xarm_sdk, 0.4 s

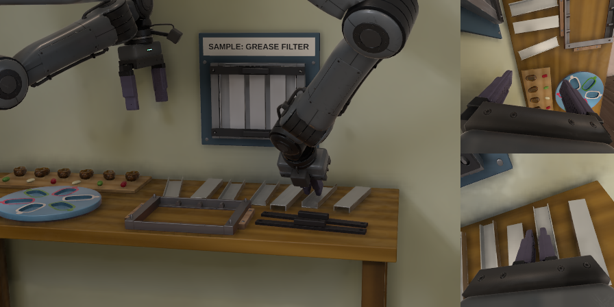R 456 -384 22, 70 -12 -70, -17 -99 0, 14. L 463 -22 200, -1 -11 -99, -95 31 -3, 94. Camera -1105 -565 460, 95 22 -23, 22 -98 -2
right.set_servo_cartesian([456.1, -384.3, 22.2, -179.8, -45.2, -9.7])
right.set_gripper_position(123)
left.set_servo_cartesian([463.0, -21.8, 199.7, -178.4, -6.0, -108.4])
left.set_gripper_position(850)

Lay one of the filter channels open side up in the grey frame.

right.set_servo_cartesian([456.0, -384.4, 22.4, -179.9, -45.2, -9.6])
right.set_gripper_position(57)
